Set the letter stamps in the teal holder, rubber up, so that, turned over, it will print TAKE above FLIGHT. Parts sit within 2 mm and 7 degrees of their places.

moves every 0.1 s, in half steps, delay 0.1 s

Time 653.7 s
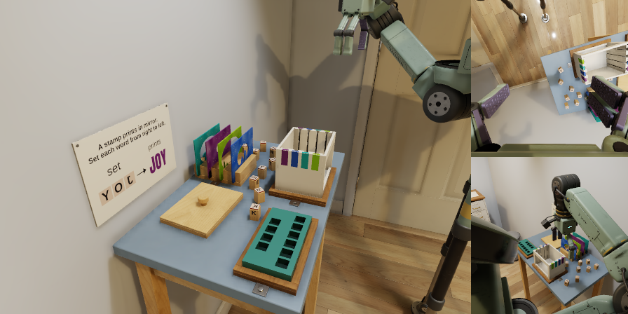C526 R577527459500600500434500425120e621510524

hold
B501503500
B503511500
B505520500
B507527500
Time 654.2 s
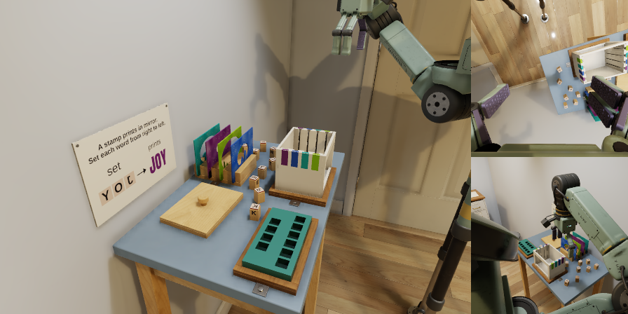C526 R574527458500600500434500425120e620510523

B508532500
B508532500
B506527500
B505520500
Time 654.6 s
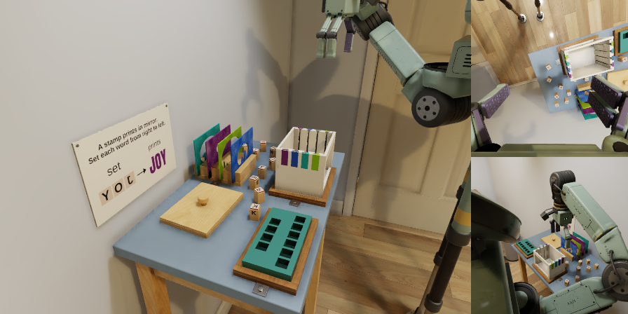C526 R563527449500600500434500425120e609510516

B503510500
hold
hold
hold
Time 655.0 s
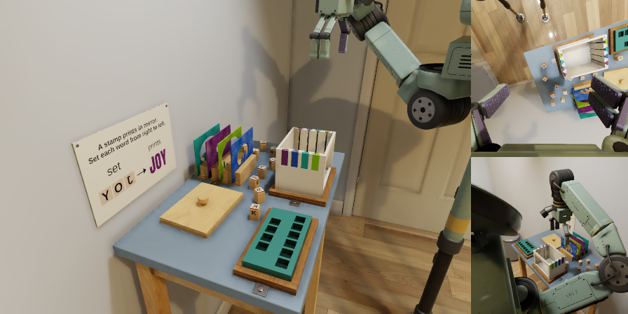C526 R560527447500600500434500425120e604510512

hold
hold
hold
R494518506500504500460
R488540515500514500460
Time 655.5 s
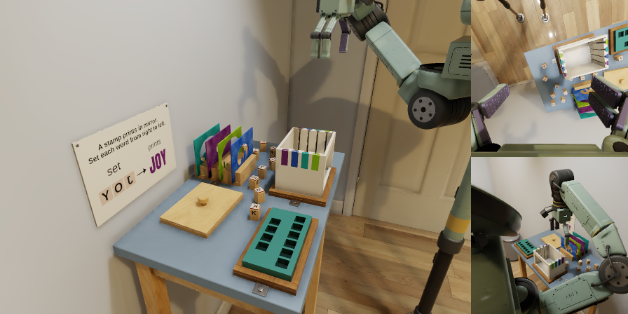C526 R560527447500600500434500425120e604510512

R484560523500540500460
R481574525500566500460
R480578528500584500460e527518523
R478578529500594500460e509536528
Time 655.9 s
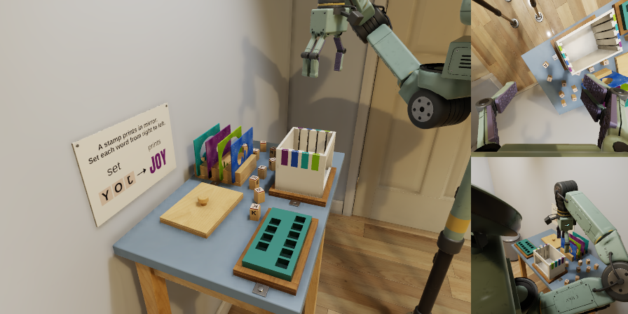C526 R556539452500600500416500446098e609512516

R479576526498596501460e508530523
R482576527500596500460e512526521
R480576528500598500463e508530519
R479576526500598500500e507528517
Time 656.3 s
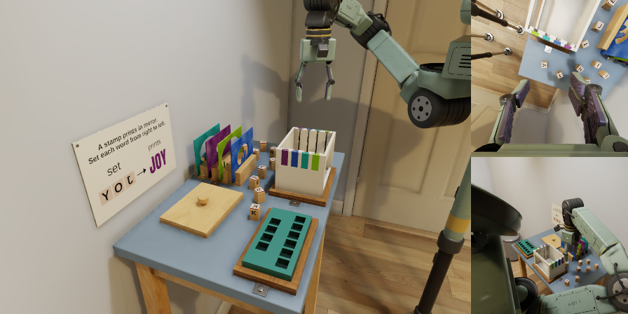C526 R552556458500600500401500516061e611519521

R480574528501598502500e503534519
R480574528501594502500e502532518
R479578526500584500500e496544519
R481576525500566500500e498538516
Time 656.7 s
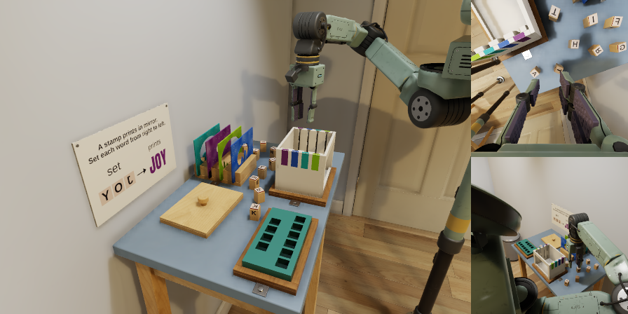C526 R547573464500600500438500578034e612526525

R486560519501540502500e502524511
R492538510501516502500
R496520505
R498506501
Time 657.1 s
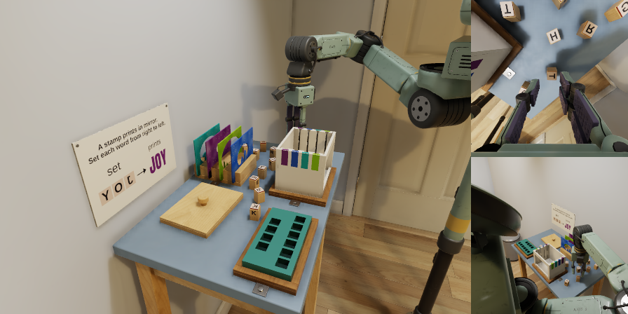C526 R544587468500600500467500594034e611532528

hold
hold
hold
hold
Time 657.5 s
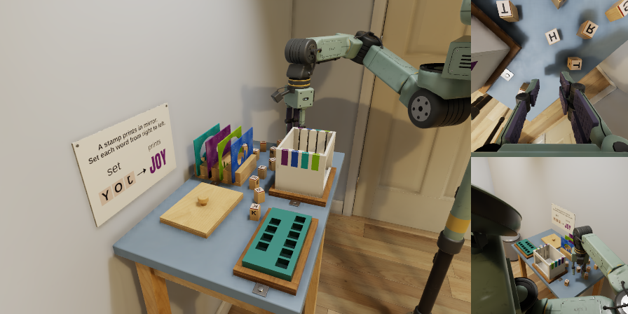C526 R544588468500600500467500594034e611532528

hold
R488498511
R475496524
R460496537500496500500
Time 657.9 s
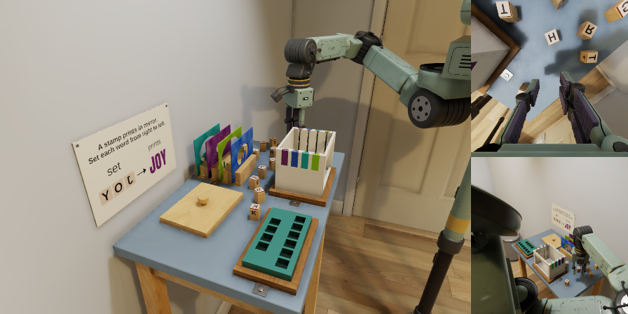C526 R543587469500600500467500594034e611533528

R449496546500492500500
R446496548500492500500
R452498544
R467504529501498502500
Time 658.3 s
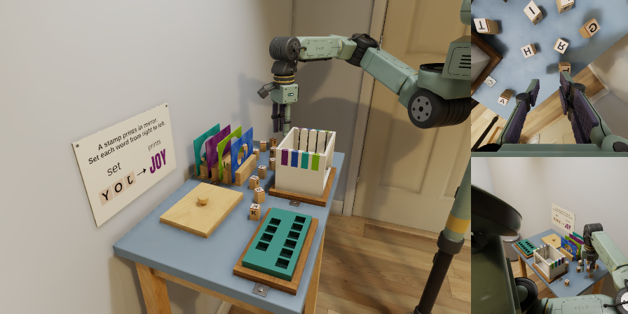C526 R533586478501600500463500593034e608534527

R481508518501498502500
R493506507
hold
hold
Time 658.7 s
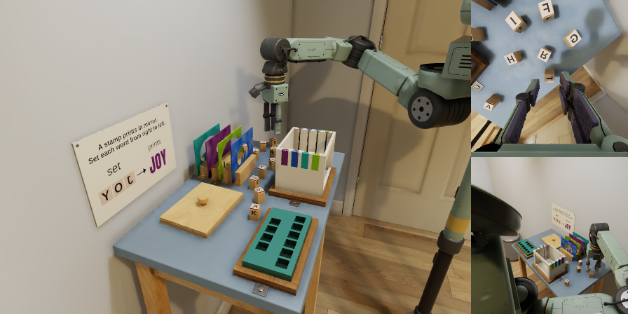C526 R528588483500600500461500592034e606536527

R500514500
R500528500
R500536500
R500536500
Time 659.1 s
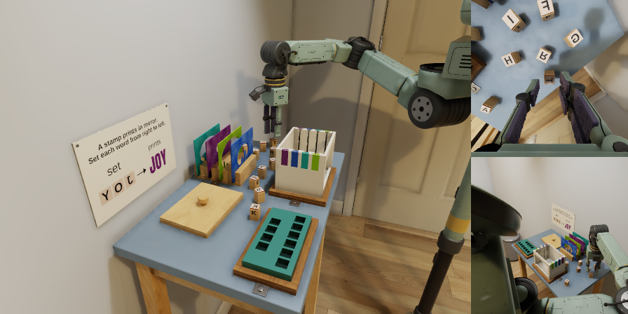C526 R528591483500600500461500592034e606537528

R500530500
R500518500498500501481
R500508500
hold
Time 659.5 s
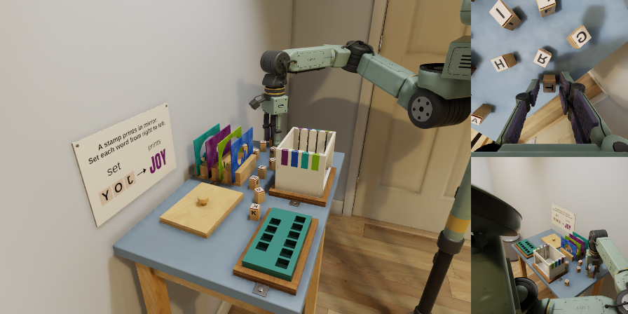C526 R528597483500600500461500592030e606540529

hold
hold
hold
R500496500
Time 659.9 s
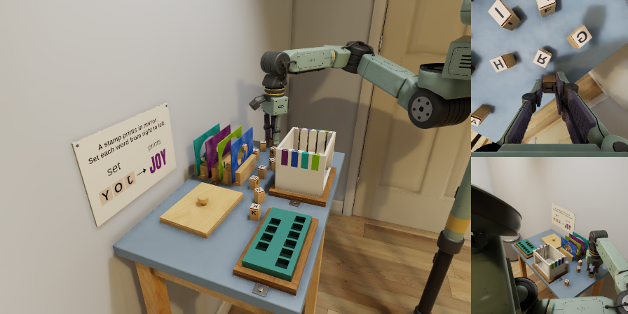C526 R528597483500600499461500592019e606540529

R500480500
R502460499
R500434493
R498414482502496499500
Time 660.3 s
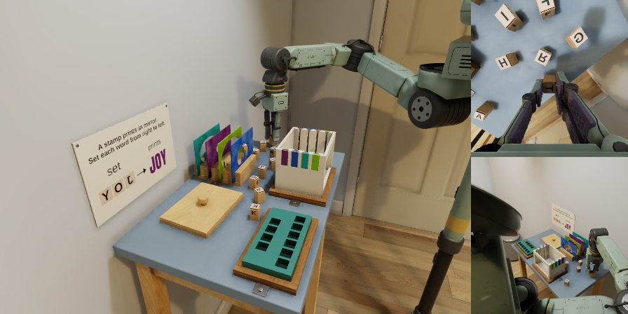C526 R528591483500600499462500592019e606536527

R496404462502492499500
R493408440500488500500
R490422417500482500500
R488438400500478500500
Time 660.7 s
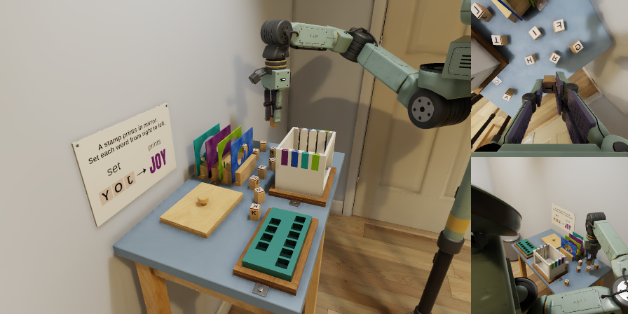C526 R527573475500600500456500590019e602528523

R487454391500478500500
R487468386500478500500
R488480385499478498500
R488486381497476499500
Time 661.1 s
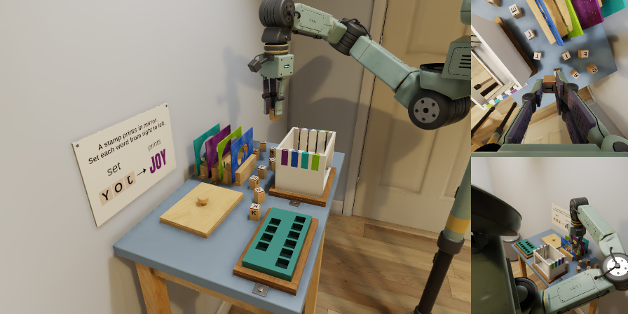C526 R524562451500600501442499582019e589521511

R488492381498476501500e421516435
R489494382498478501500e420526431
R486500382498478501500e432512420
R487502379500476500500e441500412
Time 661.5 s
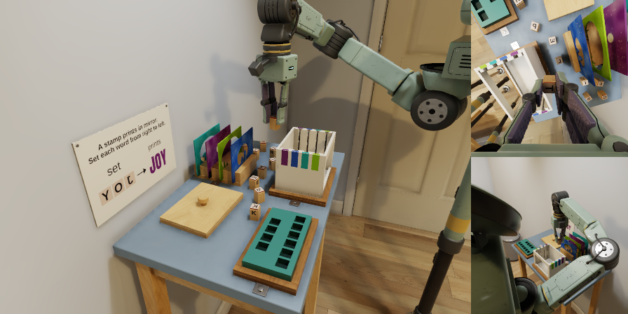C526 R521560422501600500427501568019e568523491

R487508384499478503500e450500411
R487516384499478503500
R487528384498476501500
R488540392498478501500
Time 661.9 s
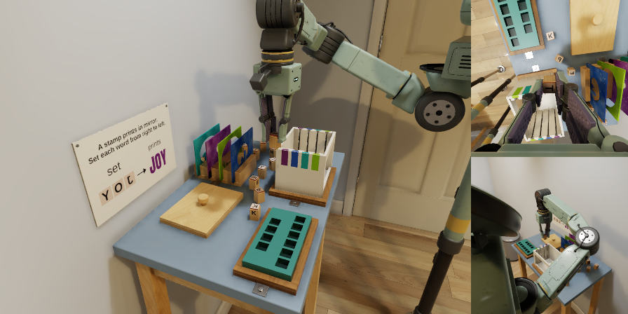C526 R519561399500600501417500556019e560523475

R490560406498482501500
R488576421498486501500
R491584451498490501500
R497584473498494501500
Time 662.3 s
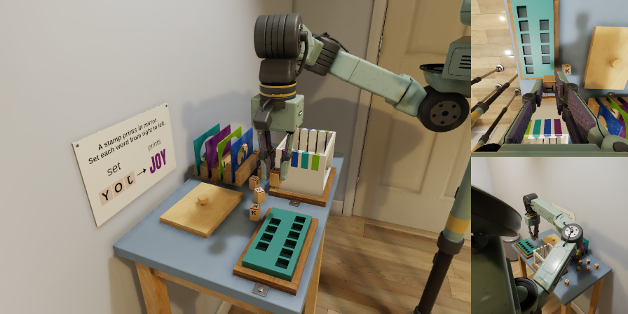C526 R517573377501600501410500544019e553529458

R497566492
R499546498
R498520501
hold
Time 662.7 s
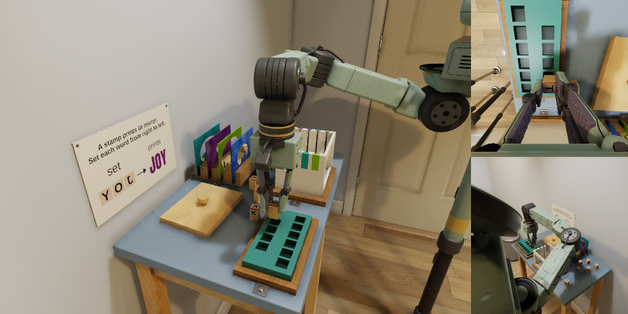C526 R516589374500600500409500542019e550536457

hold
R501500502
hold
R500500500
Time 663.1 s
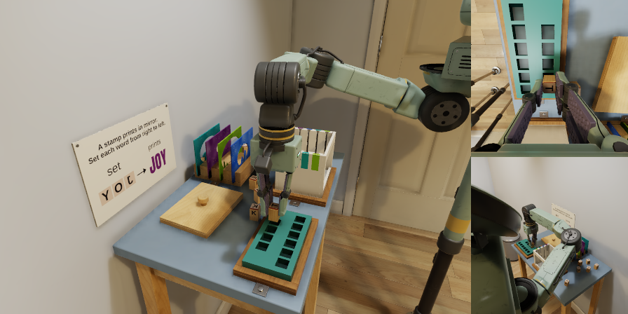C526 R516589374500600500409500542019e550536457

R501502497
R502506496500498500500
R502512496
R501514497
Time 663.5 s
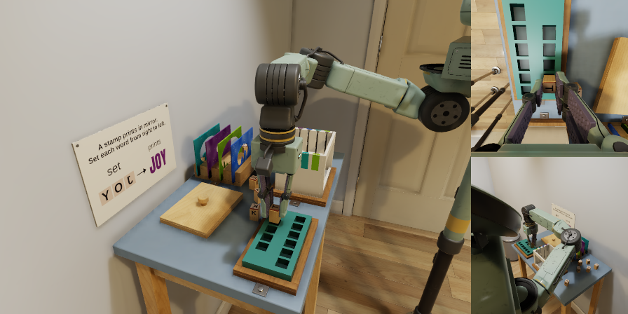C526 R516590373500600500409500541019e550536457

R500518500
R500518500
R500512500
hold
